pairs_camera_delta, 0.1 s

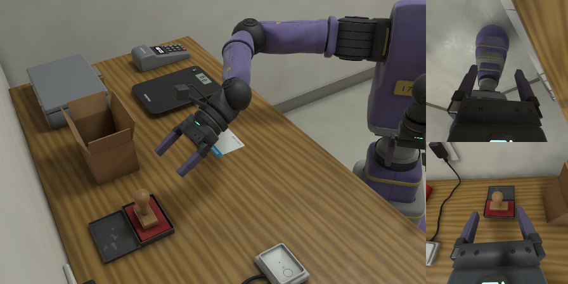R -79 34 849, -69 71 -12, -60 -48 64, 68. L 407 43 919, 6 77 64, -96 -13 25, 68. Camera 687, -6 -77 -63

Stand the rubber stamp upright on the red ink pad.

R: position x=+10 y=-13 z=-1 rotation rx=+0.1 ry=+0.1 rz=-0.1 grip=+1 | L: position x=+0 y=+0 z=+0 rotation rx=-0.1 ry=-0.1 rz=+0.1
